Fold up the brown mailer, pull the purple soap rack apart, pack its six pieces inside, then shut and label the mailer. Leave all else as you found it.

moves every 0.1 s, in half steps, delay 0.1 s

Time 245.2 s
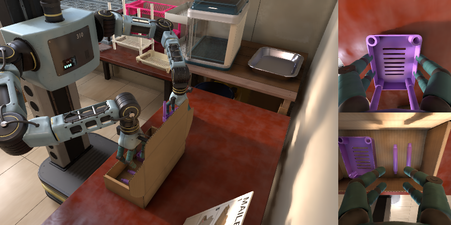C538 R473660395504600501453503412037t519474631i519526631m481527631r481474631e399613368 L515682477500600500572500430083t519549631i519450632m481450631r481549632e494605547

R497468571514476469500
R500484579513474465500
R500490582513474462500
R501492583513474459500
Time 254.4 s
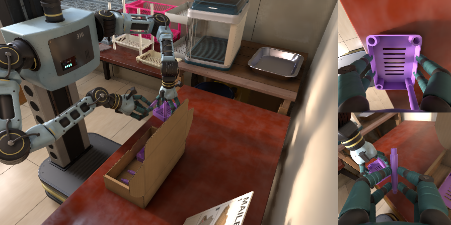C538 R481655452577552536526527407007t519489629i519511630m481512630r481489630e389631374 L502681489500600499571499429083t519549631i519450632m481450631r481549632e489603561

R493492439500518545500
R493492439500518545500t500527484r500541466 L497510503
R493492439498518544500
R493492439498520544500e523460489
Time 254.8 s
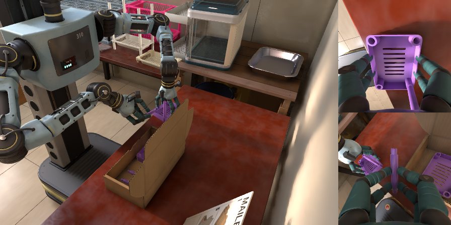C538 R479654441564571530509532406007t519489629i519511630m481512630r481489630e391624370 L502682489499600499571500430083t519549631i519450632m481450631r481549632e489603561

R495490441497522542500
R496492439494522542500
R499494434494522542500
R502498428493524541500
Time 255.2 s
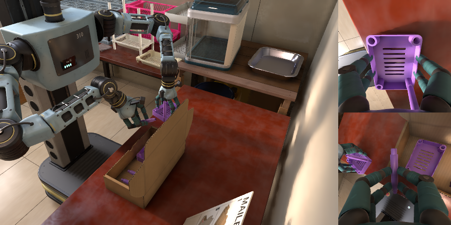C538 R477654431547585522490530405007t519489629i519511630m481512630r481489630e395618368 L502682489499600499571500430083t519549631i519450632m481450631r481549632e489603561

R505504419490524541500
R507510414489524540500
R509512412489524540500
R510512411487526538500
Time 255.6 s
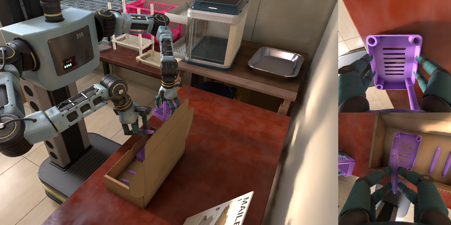C538 R476655418528595513471521406007t519489629i519511630m481512630r481489630e398614368 L502682489499600499571500430083t519549631i519450632m481450631r481549632e489603561

R510512411484526538500
R510520414484524535500
R507552436487518527500
R506590463e516520516
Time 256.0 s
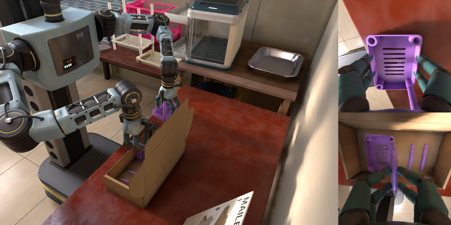C538 R477658401504600502454504411007t519489629i519511630m481512630r481489630e405612371 L502682489499600499571500430083t519549631i519450632m481450631r481549632e489603561

R504612487e503534514
R501614496e499536513
R500580500
hold
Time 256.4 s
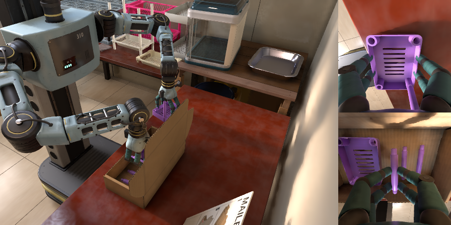C538 R477673398499600500451500413007t519489629i519511630m481512630r481489630e406616372 L502682489499600499571500430083t519549631i519450632m481450631r481549632e489603561

hold
hold
hold
hold
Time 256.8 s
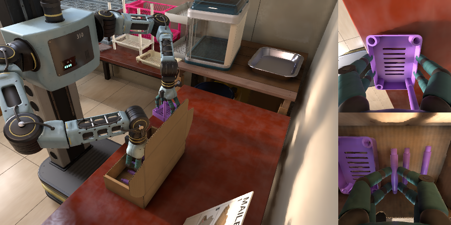C538 R477678398500600500451500413007t519489629i519511630m481512630r481489630e405617373 L502682489499600499571500430083t519549631i519450632m481450631r481549632e489603561

hold
R501500501
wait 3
R500518500
R500532500t500520490i500466477m500466477r500534477
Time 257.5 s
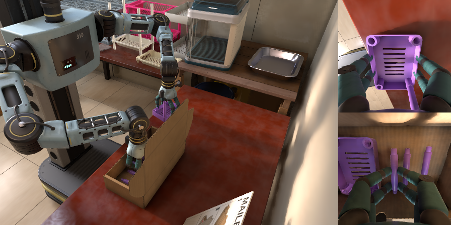C538 R478679398500600500451500413007t519489629i519511630m481512630r481489630e405617373 L502682489499600499571500430083t519549631i519450632m481450631r481549632e489603561

R499532501t500507497i500487494m500487494r500513494
R499518501t500499500i500501500m500501500r500499500
Rt500497500i500503500m500503500r500497500
R500502500t500496500i500505500m500504500r500496500
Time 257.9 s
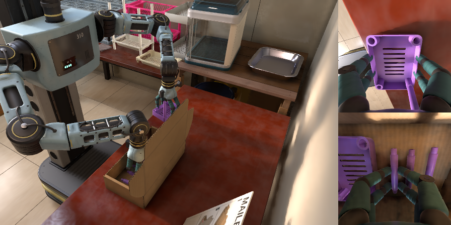C538 R478683398500600500451500413011t519487630i519513631m481514631r481487631e405619374 L502682489499600499571500430083t519549631i519450632m481450631r481549632e489603561

Rt500494500i500508500m500506500r500493500
Rt500493501i500509500m500507500r500492500
Ri500509501m500507501r500492501
Rt500498501m500506501r500494501
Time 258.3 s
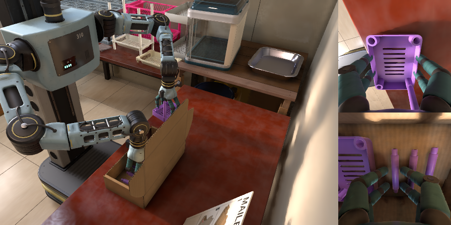C538 R478683398500600500451500413026t519479630i519521630m481520630r481480630e405619374 L502682489499600499571500430083t519549631i519450632m481450631r481549632e489603561

Ri500502500m500502500r500498500
Rt500505499i500491498m500491498r500509498
Rt500511496i500482494m500482494r500518494
R499496501t500515494i500477491m500477491r500523491
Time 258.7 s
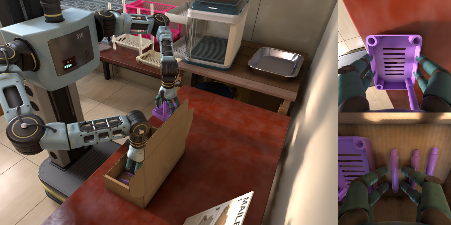C538 R478683398500600500451500413015t519484629i519515629m481514629r481486629e405619374 L502682489499600499571500430083t519549631i519450632m481450631r481549632e489603561

R499462501t500496501i500506502m500507502r500493502
R497424503t500492503i500511504m500511503r500490503
R493388504t500491503i500513504m500512503r500489503
R490374507t500491501i500511501m500510501r500490501
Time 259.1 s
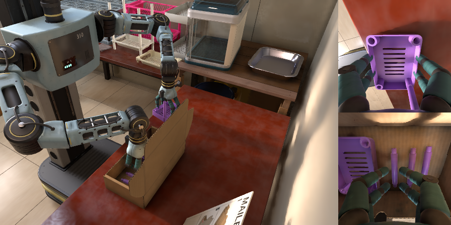C538 R477676398501600500451500413022t519480631i519518631m481519630r481481630e405618373 L502682489499600499571500430083t519549631i519450632m481450631r481549632e489603562

R489388520503496494500m500507500e497460483
R490412535507490484500m500504500
R491444551511482475500
R493468564513476468500
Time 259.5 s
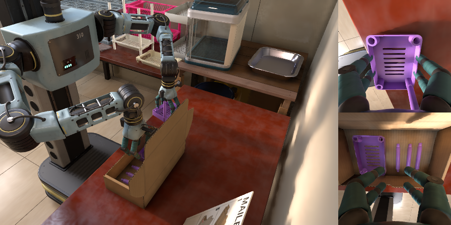C538 R476657403508600503456506411038t519473631i519527631m481527631r481473631e402611369 L502682489499600499571500430083t519549631i519450632m481450631r481549632e489603561

R493484569513472465500
R493490572513472462500
R493492572511472460500
R494492574513474459500
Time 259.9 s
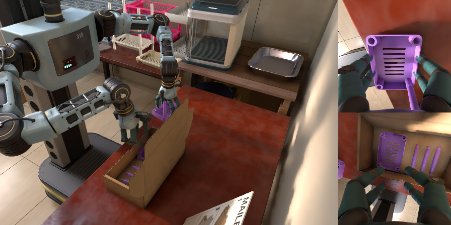C538 R475655413526596511471518406039t519473631i519527631m481527631r481473631e398613367 L502682489499600499571500430083t519549631i519450632m481450631r481549632e489603561

R496492572510474459500
R496490572509476458500
R496492572507476456500
R496492572506476455500
